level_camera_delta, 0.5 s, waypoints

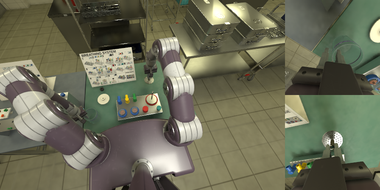R 59 732 563, 0 100 2, 98 0 19, 15. L -423 787 223, 0 100 0, 76 0 65, 26. Base. Camera 879, 0 88 47, 100 0 0

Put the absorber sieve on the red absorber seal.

R510379368499500500492 L500500500500500500500 B500500500
